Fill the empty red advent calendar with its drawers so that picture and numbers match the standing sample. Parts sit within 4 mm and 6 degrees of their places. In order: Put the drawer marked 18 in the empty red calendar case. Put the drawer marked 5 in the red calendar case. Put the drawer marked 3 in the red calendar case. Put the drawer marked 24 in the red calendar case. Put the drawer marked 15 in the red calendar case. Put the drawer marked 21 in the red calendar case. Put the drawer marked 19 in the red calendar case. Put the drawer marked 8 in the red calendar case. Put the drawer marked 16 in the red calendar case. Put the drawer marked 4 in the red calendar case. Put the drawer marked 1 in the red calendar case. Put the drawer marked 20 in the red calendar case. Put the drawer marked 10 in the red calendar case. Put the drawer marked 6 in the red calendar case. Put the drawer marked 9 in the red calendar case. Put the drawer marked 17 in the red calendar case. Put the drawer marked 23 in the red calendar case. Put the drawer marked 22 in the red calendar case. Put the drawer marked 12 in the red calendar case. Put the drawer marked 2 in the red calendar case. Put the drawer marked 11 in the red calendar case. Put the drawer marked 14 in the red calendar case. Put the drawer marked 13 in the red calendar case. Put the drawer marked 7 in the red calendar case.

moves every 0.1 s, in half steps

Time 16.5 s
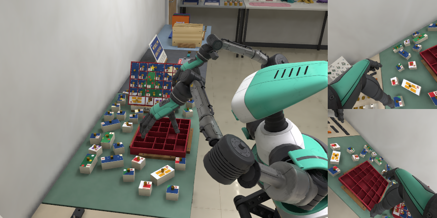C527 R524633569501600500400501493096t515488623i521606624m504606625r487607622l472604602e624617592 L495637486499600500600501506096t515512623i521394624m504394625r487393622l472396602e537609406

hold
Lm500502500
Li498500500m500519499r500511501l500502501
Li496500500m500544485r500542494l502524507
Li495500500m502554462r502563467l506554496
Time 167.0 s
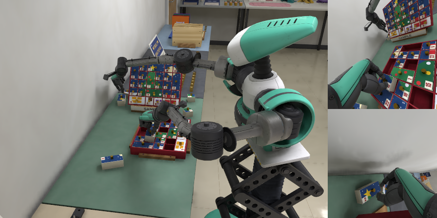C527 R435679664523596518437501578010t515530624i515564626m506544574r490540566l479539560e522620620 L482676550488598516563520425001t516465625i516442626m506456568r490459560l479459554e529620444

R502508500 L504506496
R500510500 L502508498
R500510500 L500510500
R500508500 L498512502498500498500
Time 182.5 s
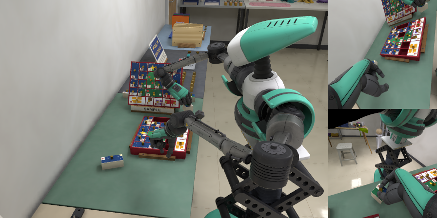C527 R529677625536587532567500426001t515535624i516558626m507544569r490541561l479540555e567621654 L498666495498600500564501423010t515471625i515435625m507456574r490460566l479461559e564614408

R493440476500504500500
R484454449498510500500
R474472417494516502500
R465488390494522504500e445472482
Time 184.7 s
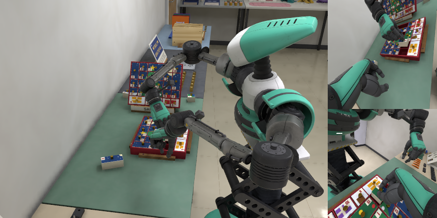C527 R506675549535594502523493403001t515535624i516558626m507544569r490541561l479540555e532613633 L498666495498600500564501423010t515471625i515435625m507456574r490460566l479461559e564614408

R500506498
R500510498500500502500
R502510500500500502500
R506506504
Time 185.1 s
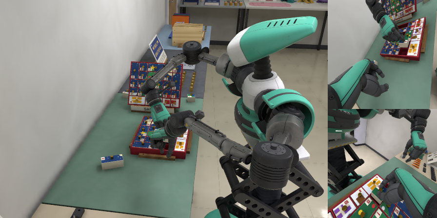C527 R506677548534594501523493403001t515535624i516558626m507544569r490541561l479540555e532613633 L498666495499600500564501423010t515471625i515435625m507456574r490460566l479461559e564614408

R508504506
R506506504
R502508500
R500510500
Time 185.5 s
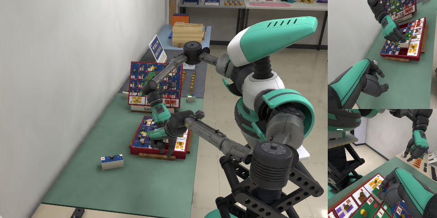C527 R507678549534594501523493403001t515535624i516558626m507544569r490541561l479540555e533614634 L498666495498600500564501423010t515471625i515435625m507456574r490460566l479461559e564614408

R498512500
R498512498502500496500
R496510496504500494500
R496510496504500494500
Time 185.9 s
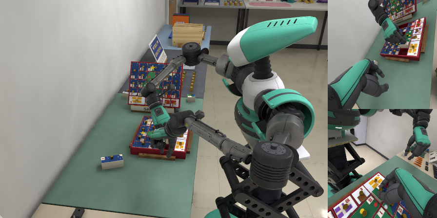C527 R507681549535593502523494403001t515535624i516558626m507544569r490541561l479540555e531615632 L498666495498600500564501423010t515471625i515435625m507456574r490460566l479461559e564614408

R496512498504500494500
R496512498506500492500
R498512496506500492500
R498510498504500494500
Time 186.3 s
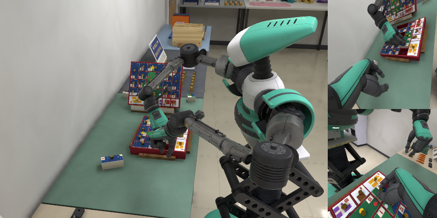C527 R506683548541591507523497403001t515535624i516558626m507544569r490541561l479540555e529616629 L498666495498600500564501423010t515471625i515435625m507456574r490460566l479461559e564614408

R498510498504500494500e489500485
R496512498504500494500
R496510496504500494500
R498510498504500494500
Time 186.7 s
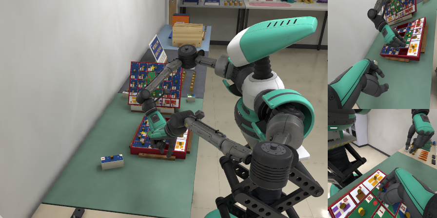C527 R505685548545589509523499403001t515535624i516558626m507544569r490541561l479540555e526617626 L498666495498600500564501423010t515471625i515435625m507456574r490460566l479461559e564615408

hold
R500502500
R500500500
hold
Rt500504499i500496499m500500499l500500499
Rt500501500i500499500m500500499l500500499
Rt500499500i500501500m500500501l500500501
Rt500499500i500501500m500500501l500500501
Rt500498500i500502500
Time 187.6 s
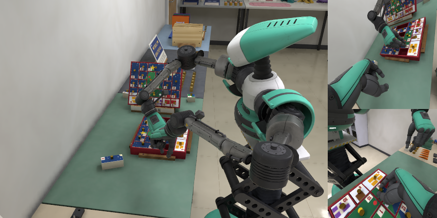C527 R505686548546588510523500403003t515533624i516559626m507544569r490541561l478540556e526617625 L498666495498600500564501423010t515471625i515435625m507456574r490460566l479461559e564615408

Rt500497500i500503500
Rt500495500i500504500
Rt500495500
Rt500495500
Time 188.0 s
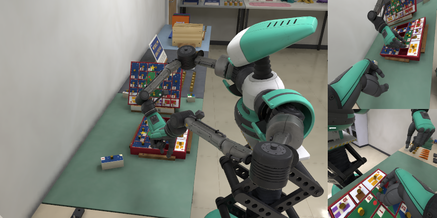C527 R505686548546588510523500403009t516530624i516563626m507544569r490541561l478540556e526617625 L498666495498600500564501423010t515471625i515435625m507456574r490460566l479461559e564615408

hold
R500490500
R500456500
R500418500t499502500i499501500m500500502r500500502l500500501
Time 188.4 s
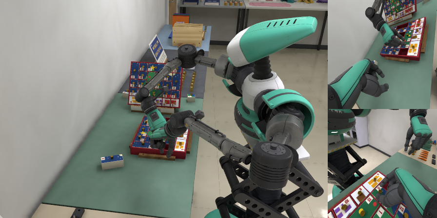C527 R505680548546588510523500403012t516527624i516563626m507544569r490541561l478540556e526616625 L498666495499600500564501423010t515471625i515435625m507456574r490460566l479461559e564615408

R500384500m500499503l500500502
R502374500m500499503e514452507
R502408500t500501500m499500502r500500502l500500502
R500454500m499500502
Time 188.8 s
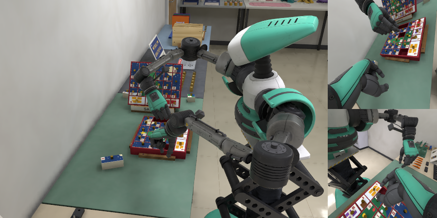C527 R505659548546588510523500403010t515529624i515564626m507543572r491541563l478540558e529607628 L498666495498600500564501423010t515471625i515435625m507456574r490460566l479461559e564614408

R500486500r500500502
Rr500500502l501499501
Rm500501501
hold
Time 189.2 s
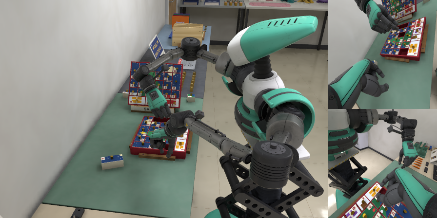C527 R505658548546588511523500403010t515529624i515564626m506543574r491541566l479539559e529607627 L498666495499600500564501423010t515471625i515435625m507456574r490460566l479461559e564614408

hold
hold
hold
B499497500
B498490500
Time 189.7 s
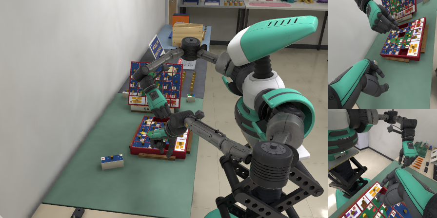C527 R505658548546588511523500403010t515529624i515564626m506544574r491541566l479539559e529607628 L498666495499600500564501423010t515471625i515435625m507456574r490460566l479461559e564614408

B495480501
B493471501
B490463501
B489456501
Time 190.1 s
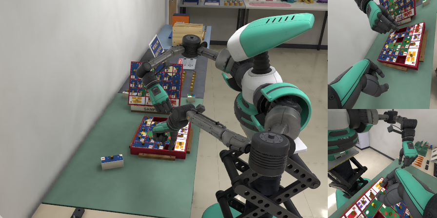C527 R507658562546588511523500403010t515529624i515564626m506544574r491541566l479539559e531607639 L501666509499600500564501423010t515471625i515435625m507456574r490460566l479461559e567614420

B488451501
B487449501
B487449501
B488450501
